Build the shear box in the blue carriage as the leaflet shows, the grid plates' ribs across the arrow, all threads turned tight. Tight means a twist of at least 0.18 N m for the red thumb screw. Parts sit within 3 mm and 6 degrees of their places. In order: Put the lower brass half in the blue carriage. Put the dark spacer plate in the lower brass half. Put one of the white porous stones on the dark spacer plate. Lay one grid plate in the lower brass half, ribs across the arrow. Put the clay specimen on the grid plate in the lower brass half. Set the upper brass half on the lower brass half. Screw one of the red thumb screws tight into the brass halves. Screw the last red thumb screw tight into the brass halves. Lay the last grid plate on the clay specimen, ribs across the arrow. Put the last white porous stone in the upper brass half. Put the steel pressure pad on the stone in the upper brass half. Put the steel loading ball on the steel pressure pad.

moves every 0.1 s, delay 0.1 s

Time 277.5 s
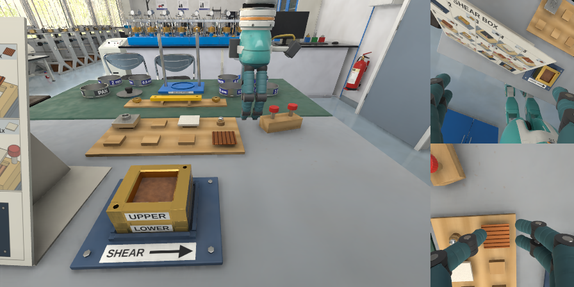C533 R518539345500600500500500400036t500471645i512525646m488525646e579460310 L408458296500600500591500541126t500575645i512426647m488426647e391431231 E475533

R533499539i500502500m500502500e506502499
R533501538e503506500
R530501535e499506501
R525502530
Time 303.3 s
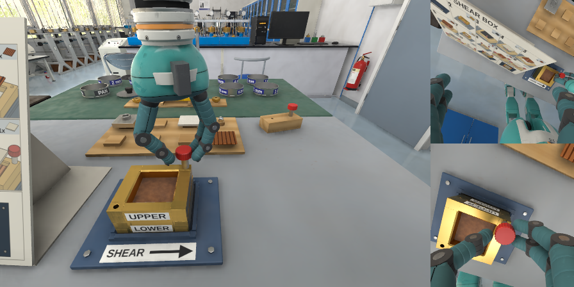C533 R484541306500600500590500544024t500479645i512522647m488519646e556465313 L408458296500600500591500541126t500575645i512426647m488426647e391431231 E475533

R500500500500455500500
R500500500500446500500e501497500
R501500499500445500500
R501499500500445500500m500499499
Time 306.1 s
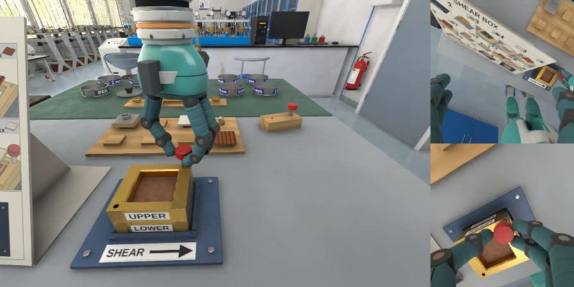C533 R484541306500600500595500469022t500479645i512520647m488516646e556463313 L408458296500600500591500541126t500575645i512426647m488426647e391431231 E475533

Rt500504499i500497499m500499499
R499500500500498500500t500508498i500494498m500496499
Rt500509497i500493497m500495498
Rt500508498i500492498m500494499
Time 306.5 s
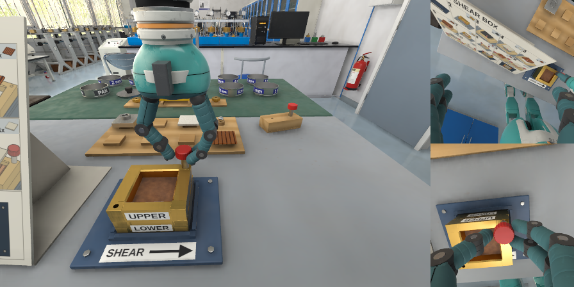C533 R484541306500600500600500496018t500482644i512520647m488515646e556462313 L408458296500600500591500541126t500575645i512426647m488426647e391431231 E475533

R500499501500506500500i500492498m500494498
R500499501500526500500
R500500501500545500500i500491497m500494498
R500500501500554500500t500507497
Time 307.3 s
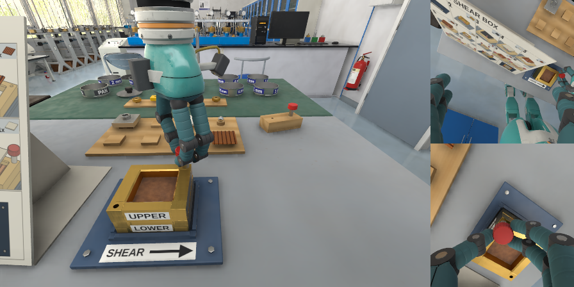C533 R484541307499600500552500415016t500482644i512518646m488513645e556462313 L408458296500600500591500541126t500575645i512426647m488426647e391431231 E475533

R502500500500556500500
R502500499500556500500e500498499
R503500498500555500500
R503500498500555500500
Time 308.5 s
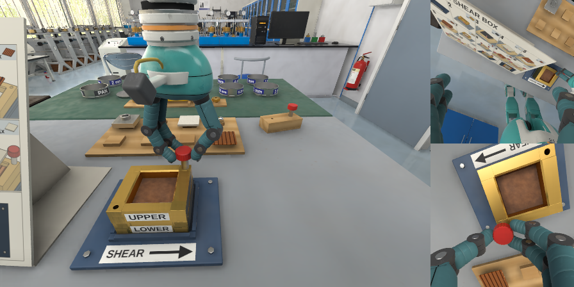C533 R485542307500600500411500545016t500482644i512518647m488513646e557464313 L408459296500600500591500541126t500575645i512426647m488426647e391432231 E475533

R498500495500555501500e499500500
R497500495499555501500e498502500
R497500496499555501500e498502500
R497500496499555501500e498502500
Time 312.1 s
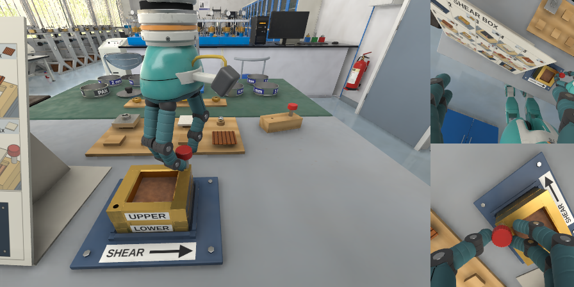C533 R485542307499600500457500410023t500479645i512522646m488516646e557463313 L408458296500600500591500541126t500575645i512426647m488426647e391431231 E475533

R499501500500440499500m500499500e498499500
R499500500500440499500t500503499
R499500499500441500500t500498501i500496501m500502501
R500500499500441500500i500496500m500502501e499499500
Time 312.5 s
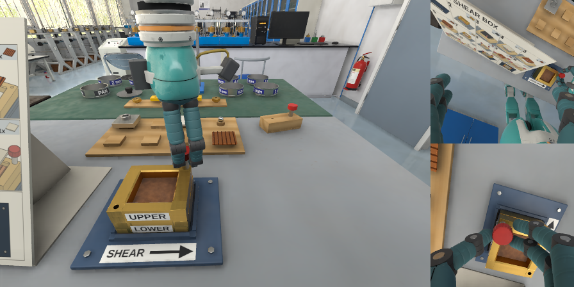C533 R484542307500600500552500415022t500480644i512521646m488516646e556463313 L408459296500600500591500541126t500575645i512426647m488426647e392431231 E475533

R500500499500446500500i500495500
R499500500500467500500i500498500
R499500500500488500500t500504499i500497499m500498499
Rt500508498i500494498m500495498
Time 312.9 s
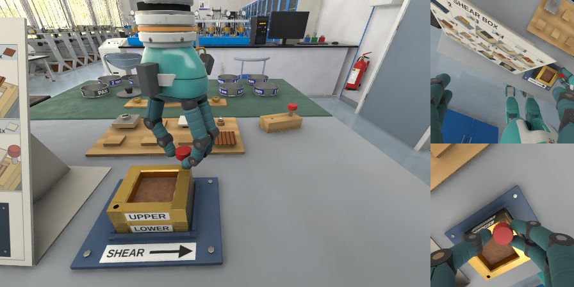C533 R484542307500600500587500451023t500478645i512519647m488517646e556463313 L408458296500600500591500541126t500575645i512426647m488426647e391431231 E475533

Rt500510497i500492497m500493498
R500500501500503500500t500509497i500491497m500493498
R500500501500521500500t500513495i500487495m500490497
R500500501500543500500t500514494i500486495
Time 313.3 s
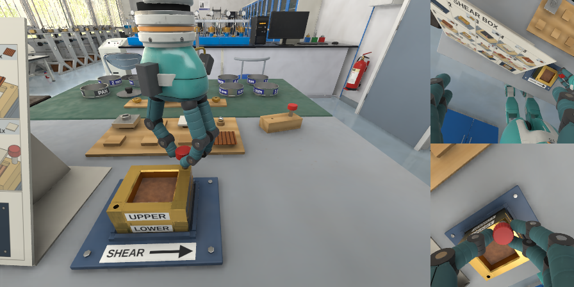C533 R484542307500600500581500441016t500482644i512518646m488513645e556463313 L408458296500600500591500541126t500575645i512426647m488426647e391431231 E475533

R501500501500554500500t500515494i500485495m500489496e500498500
R501500501500556500500
R502500500500556500500t500517493i500484494m500489496
R502500500500557500500t500519491i500483493m500488495
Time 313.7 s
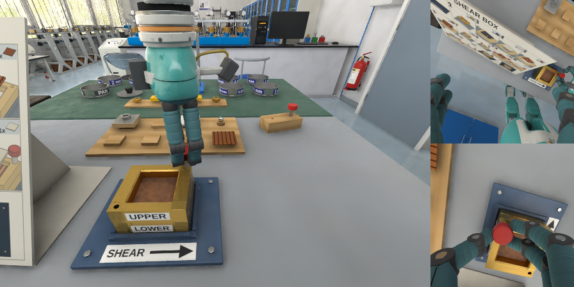C533 R484542307499600500523500403015t500482644i512517646m488512645e556463313 L407458296500600500591500541126t500575645i512426647m488426647e392431231 E475533

R503500499500557500500t500522490i500481492m500486494e501499500
R503500498500556500500t500523489i500480492m500485494
R503500498500556500500
R503500497499557500500m500486494
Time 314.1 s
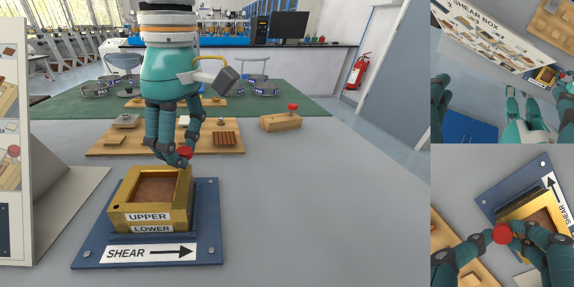C533 R484542307499600501442500418015t500482644i512517646m488512645e557463313 L407458296500600500591500541126t500575645i512426647m488426647e392431231 E475533

R502500496499556500500e500499500
R502500496499556500500e499498500
R501500495499556500500
R501500494499556500500
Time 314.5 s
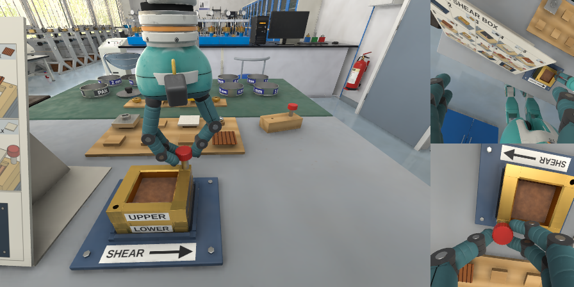C533 R485542308499600500401499489015t500482644i512517646m488512645e557463313 L407458296500600500591500541126t500575645i512426647m488426647e391431231 E475533

R500500494499556500500
R499500494499556500500e499500500
R498500494500556500500e498499500
R498500494500556501500e498501500
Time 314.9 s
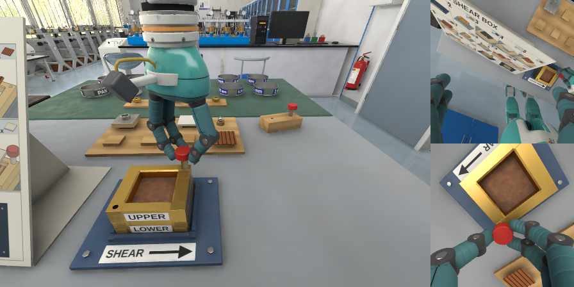C533 R485542307500600501432500574014t500483644i512517646m488512645e557464313 L408458296500600500591500541126t500575645i512426647m488426647e391431231 E475533

R497500495500556501500e499502500
R496500495499554501500e498502500
R496500496499536501500
hold
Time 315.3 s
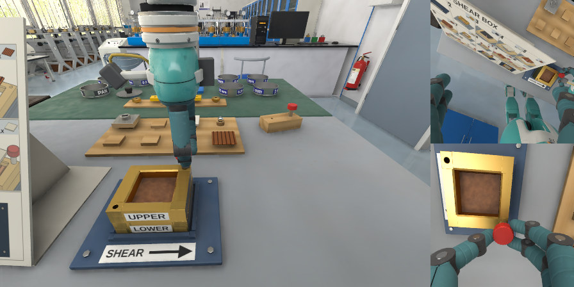C533 R485542307500600500495500600014t500483644i512517647m488512645e557464313 L408458296500600500591500541126t500575645i512426647m488426647e391431231 E475533

hold
hold
R496500497500524501500
R496500498500548501500
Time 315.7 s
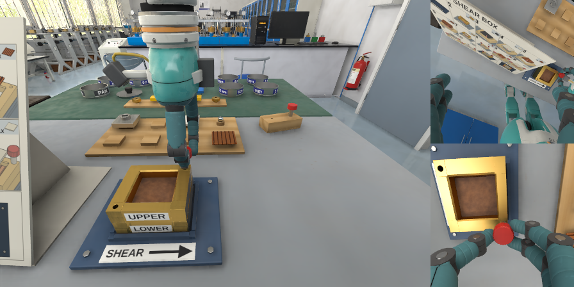C533 R485542307500600500504500600014t500483644i512517647m488512645e557465313 L408458296500600500591500541126t500575645i512426647m488426647e391431231 E475533

R496500498500557501500e497501500
R496500499500554501500e497500500
R496500500499535501500
Rt500521490m500484493
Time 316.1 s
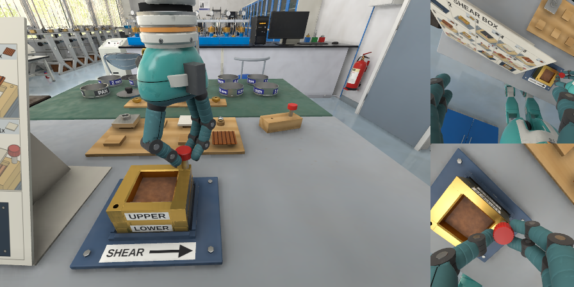C533 R485542306500600500575500566014t500483644i512517647m488512645e557465313 L408458296500600500591500541126t500575645i512426647m488426647e391431231 E475533

hold
hold
R497500500500515500500
R498500501500526500500
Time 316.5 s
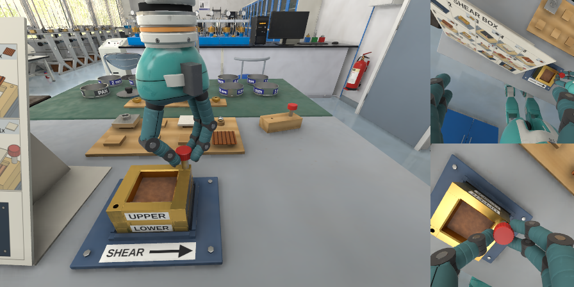C533 R485542306500600500578500563014t500483644i512517647m488512645e557465313 L408458296500600500591500541126t500575645i512426647m488426647e391431231 E475533

R498500500500520501500
hold
hold
hold
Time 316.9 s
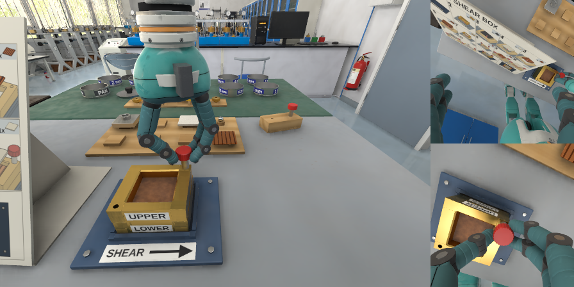C533 R484542306500600500590500544014t500483644i512516646m488513646e557466313 L408458296500600500591500541126t500575645i512426647m488426647e391431231 E475533

Rt500516493i500486494m500486494
Rt500506498i500495498m500495498
Rt500499500i500501500m500501500
Rt500498500i500502500m500502500
Rt500497500i500503500m500502500
Rt500496500i500503500m500503500
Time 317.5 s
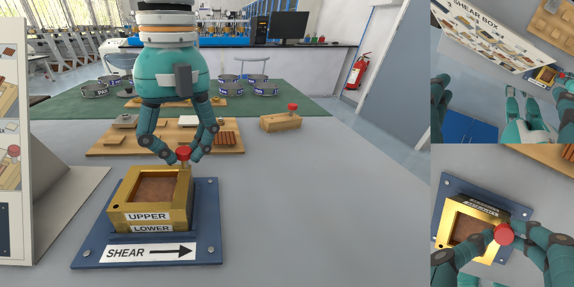C533 R484542306499600500590501543020t500481644i512520647m488517646e557466313 L408458296500600500591500541126t500575645i512426647m488426647e391431231 E475533

Rt500497500
Rt500499500
Rt500501500m500501500
R500495500
R501489500
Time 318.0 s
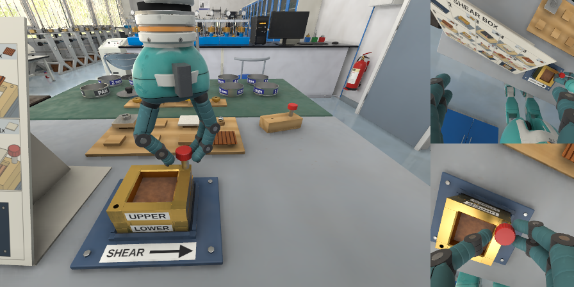C533 R484542306499600500590501543024t500479644i512522647m488519646e557466313 L408458296500600500591500541126t500575645i512426647m488426647e391431231 E475533

R502481502500498499500
R505477504500495499500t500497500i500504500m500504500
R511479511500488500500t500495501m500506500
R520486519499480500500t500495501
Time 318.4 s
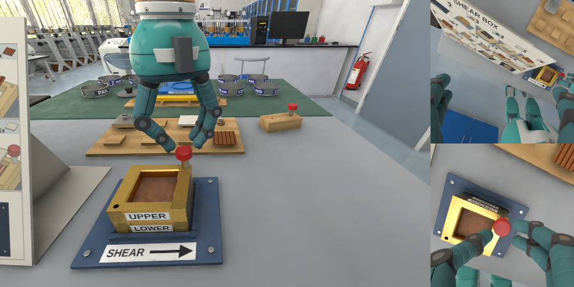C533 R486533308500600500588500548026t500478644i512523647m488521646e560461313 L408458296500600500591500541126t500575645i512426647m488426647e391431231 E475533

R529496528499472500500t500496501e528493498
R534502533500466500500
R536505535500463500500m500501500
R536505535500462500500t500499500
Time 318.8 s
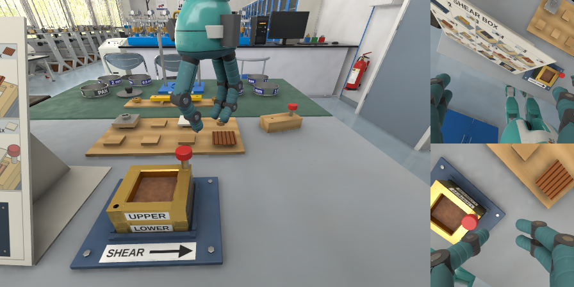C533 R497532318500600500564500577034t500474645i512525647m488525646e570459312 L407458296500600500591500541126t500575645i512426647m488426647e391431231 E475533

R536505535500462500500
R535505536500462500500
R535506536500462500500
R536506535500462500500e518500494
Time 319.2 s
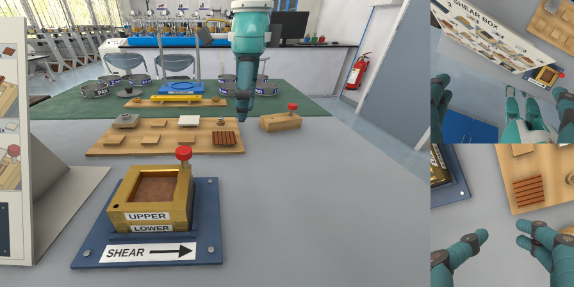C533 R515534335500600499507501600035t500473645i512526647m488526646e584461308 L408458296500600500591500541126t500575645i512426647m488426647e391431231 E475533

R536505535501462500500e515499494
R536505536501462500500e512502495
R536505535500461500500e510504497
R536506535500461500500e507505498
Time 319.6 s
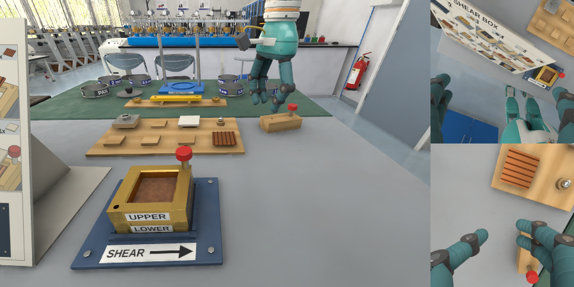C533 R529536348500600500459500591035t500473645i512526647m488526646e589461306 L408458296500600500591500541126t500575645i512426647m488426647e391431231 E475533

R535505536500462500500
R535503536501463500500
R532507530501466500500
R527507526501470500500
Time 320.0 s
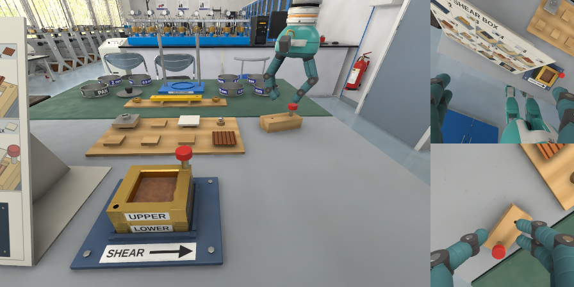C533 R545538363500600499417500555035t500473645i512526647m488526646e590464306 L408458296500600500591500541126t500575645i512426647m488426647e391431231 E475533

R518506519501479500500
R510505511500488500500
R504503504
R501501501
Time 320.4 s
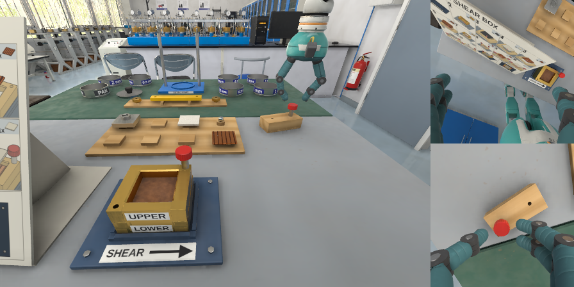C533 R554541372499600499403500525035t500473645i512526647m488526646e588468307 L408458296500600500591500541126t500575645i512426647m488426647e391431231 E475533

hold
hold
R500504501
R501509501501500499500
R502514501
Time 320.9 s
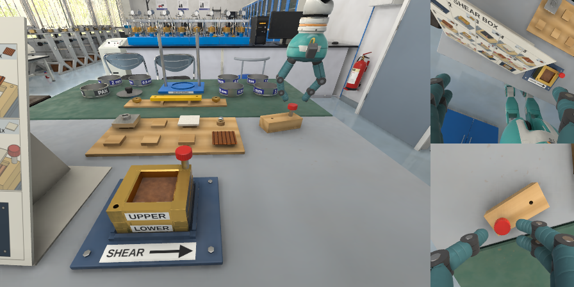C533 R554542372500600500403500525035t500473645i512526647m488526646e588468307 L408458296500600500591500541126t500575645i512426647m488426647e391431231 E475533

R501516501
R501512501
R500507501
hold
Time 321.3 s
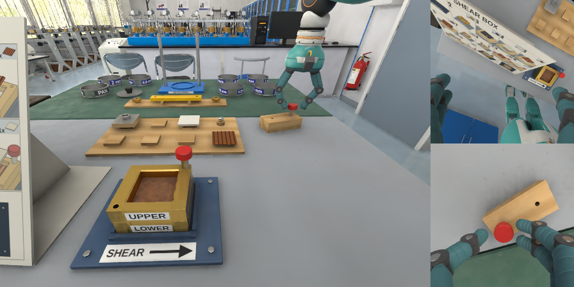C533 R555548372500600500403500525035t500473645i512526647m488526646e587471307 L408458296500600500591500541126t500575645i512426647m488426647e391431231 E475533

hold
Rt500504500i500495499m500497500
Rt500512500i500488499m500489500
Ri500489500
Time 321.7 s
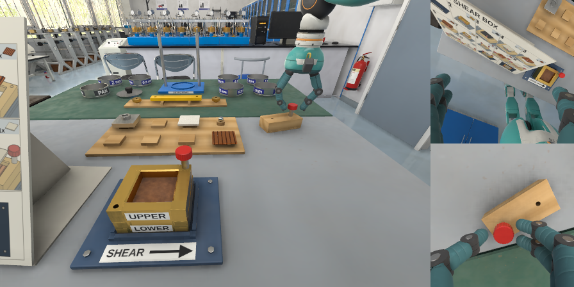C533 R555549372500600500403500525034t500474645i512525647m488525646e587471307 L408458296500600500591500541126t500575645i512426647m488426647e391431231 E475533

Rt500503499i500498500m500498500
Rt500504498i500496499m500498499
Rt500507496i500493497m500496498
Rt500508497i500492497
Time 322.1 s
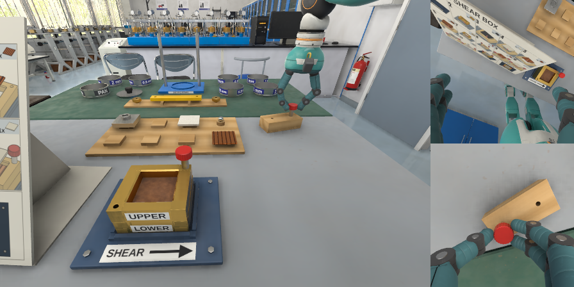C533 R555548372500600500403500525020t500481645i512519647m488518646e587471307 L408458296500600500591500541126t500575645i512426647m488426647e391431231 E475533

Rt500508497i500491497m500495498
hold
Rt500506499i500492498m500497500
Rt500504499i500494498m500498500
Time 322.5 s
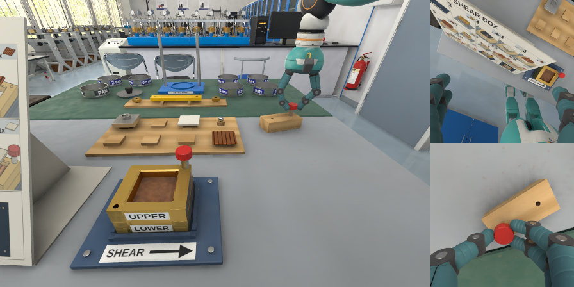C533 R555549372500600500403500525017t500482644i512518646m488516645e587471307 L408458296500600500591500541126t500575645i512426647m488426647e391431231 E475533

R500499500
R500494500t500505498
R500487500
R500476499500499500500e504485499
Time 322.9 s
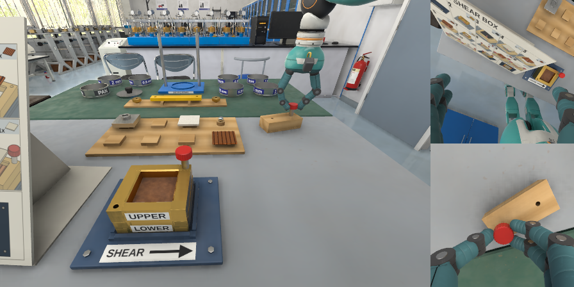C533 R555548372500600500403500525018t500482645i512518646m488516646e587471307 L408458296500600500591500541126t500575645i512426647m488426647e391431231 E475533

R498468498500497500500e505481498
R493464493500491500500e506481497
R486466486499483500500e507482496
R478468478500473500500
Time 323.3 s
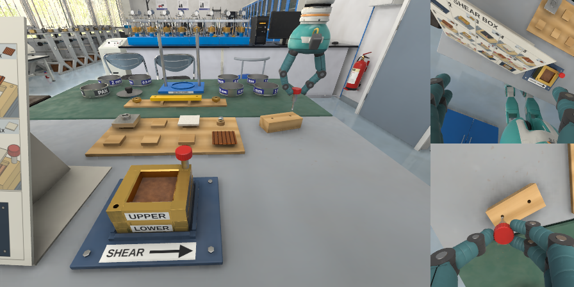C533 R554535371500600501402500519018t500482645i512518646m488516646e589464306 L408458296500600500591500541126t500575645i512426647m488426647e391431231 E475533

R471473471500465500500
R468473468500460500500
R466475466499458500500
R465480465499458500500
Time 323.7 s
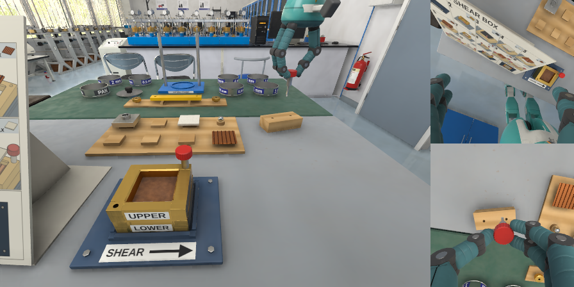C533 R540521358500600501407500463018t500482645i512518646m488516646e592456305 L408458296500600500591500541126t500575645i512426647m488426647e391431231 E475533

R464485465499459500500t500506498i500492498m500497499e492491502
R463492464499459500500t500505499i500494498m500498499
R462496463500458500500
R462500463500458500500
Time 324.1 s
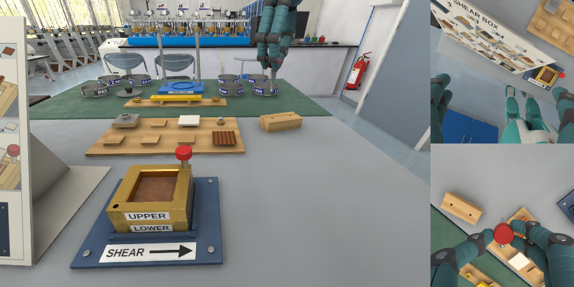C533 R526515345500600500440500420018t500482645i512518646m488516646e589454306 L408458296500600500591500541126t500575645i512426647m488426647e391431231 E475533

R461500463500458500500
R461500463499458500500e475500508
R462500462499458499500e472499507
R462500462500458500500e469502507
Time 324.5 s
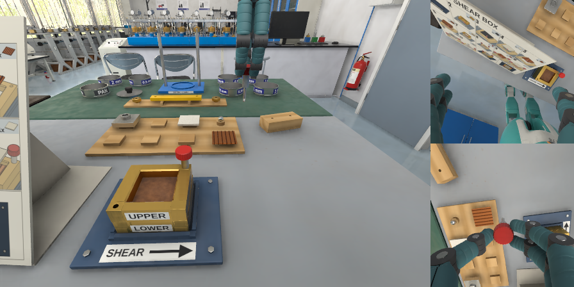C533 R508515329500600500500500400018t500482645i512518646m488516646e580455309 L408458296500600500591500541126t500575645i512426647m488426647e391431231 E475533

R461500463500459500500e467503506
R462504463499459500500e463505505
R462506464500458500500e462506503
R463513464500458500500e461509502
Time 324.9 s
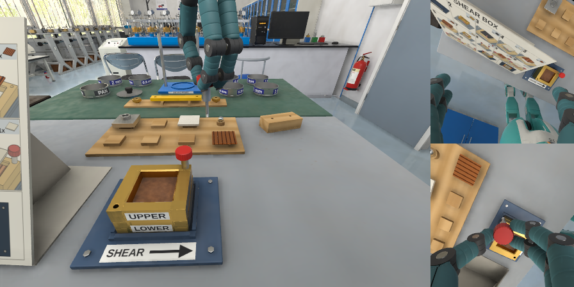C533 R489516311500600500565500424018t500482645i512518646m488516645e561457312 L408458296500600500591500541126t500575645i512426647m488426647e391431231 E475533

R465519465500459500500
R465521466499458500500
R466522468499459500500
R470523471500464500500
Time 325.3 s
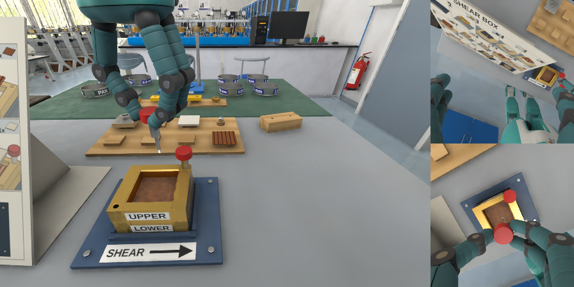C533 R475523298500600500595500469018t500482645i512518646m488516645e548461312 L408458296500600500591500541126t500575645i512426647m488426647e391431231 E475533

R476521476500471500500
R485516485500481501500
R493511493500491501500
R497505498500497500500
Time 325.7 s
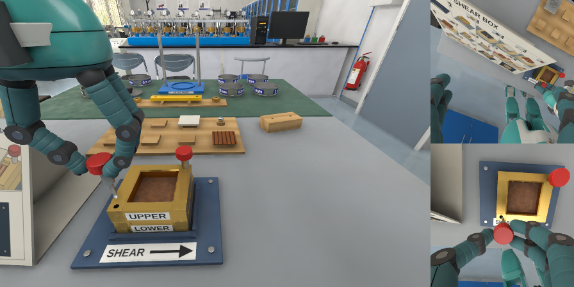C533 R464532288500600500599500514018t500482645i512518646m488516645e535468310 L408458296500600500591500541126t500575645i512426647m488426647e391431231 E475533

R499501500500499500500
hold
hold
hold
R501501501
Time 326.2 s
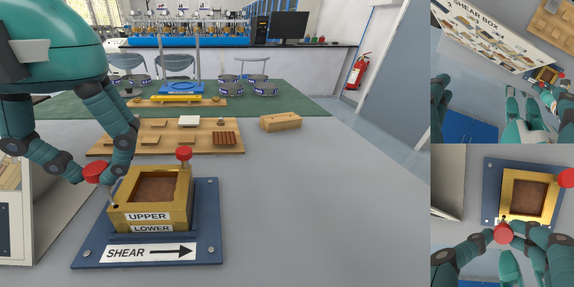C533 R464533287500600500599500516018t500482645i512518646m488516645e534468310 L408458296500600500591500541126t500575645i512426647m488426647e391431231 E475533

R501503501
R501505501
R500505501
R500505500
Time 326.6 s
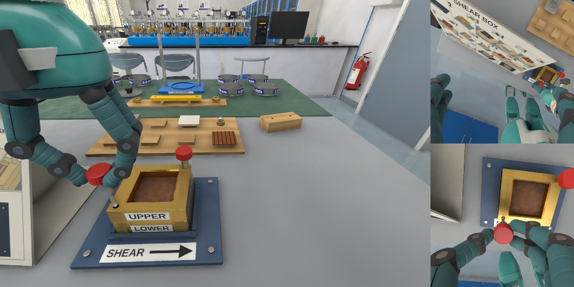C533 R464534288500600500599500516018t500482645i512518646m488516645e535469310 L408458296500600500591500541126t500575645i512426647m488426647e391431231 E475533

R500506500
R500506500
R500506500
R500505500e500499500
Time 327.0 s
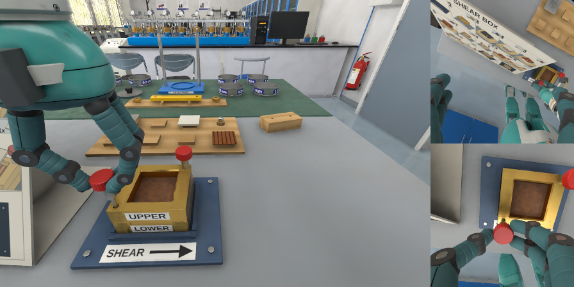C533 R464537288500600500599500516018t500482645i512518646m488516645e535470310 L408458296500600500591500541126t500575645i512426647m488426647e391431231 E475533

R500505500
R500505501
R501506500
R500506500
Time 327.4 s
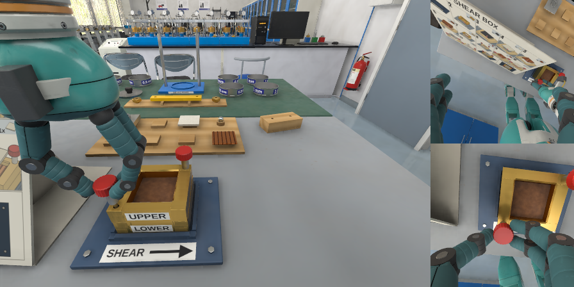C533 R464539288500600500599500516018t500482645i512518646m488516645e535470310 L408458296500600500591500541126t500575645i512426647m488426647e391431231 E475533

R500505500
hold
R500500500t500505498i500492497
Rt500506498i500491497
hold
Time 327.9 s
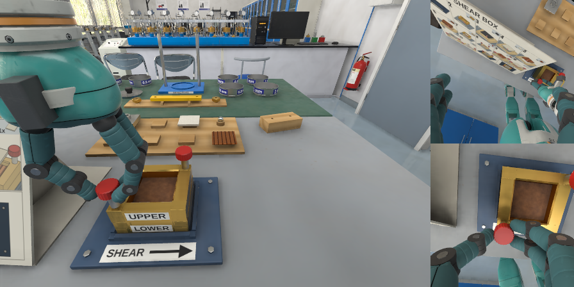C533 R464540288500600500599500516018t500482645i512518646m488516645e535471310 L408458296500600500591500541126t500575645i512426647m488426647e391431231 E475533

Rm500497499
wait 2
R500500501500523500500
R500500501500546500500
R500500501500555501500
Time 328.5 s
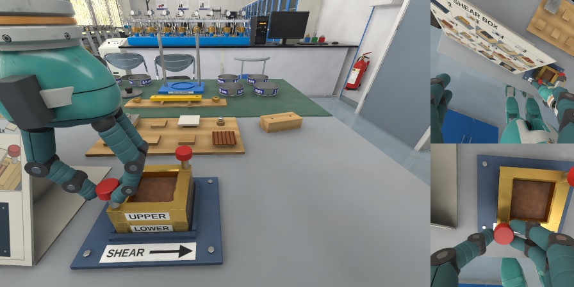C533 R464540288500600500600500493018t500482645i512518646m488516645e535472310 L408458296500600500591500541126t500575645i512426647m488426647e391431231 E475533

R500500501501555501500
R501500501501556500500
R501500501500555500500
R501500501500556500500e501502500
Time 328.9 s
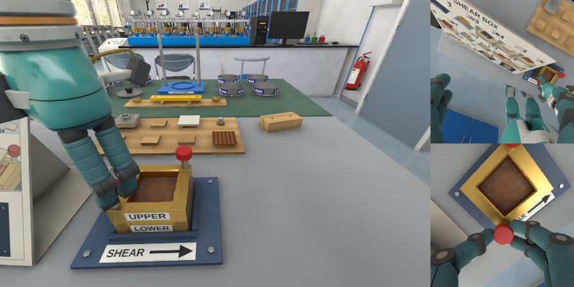C533 R464540288500600501563500422018t500482645i512517646m488516645e535475310 L408458296500600500591500541126t500575645i512426647m488426647e391431231 E475533

R501500500500556500500
R501500500500555501500t500507497
R501500500500555501500t500508497m500496499
R501500499500556500500i500491497m500495499
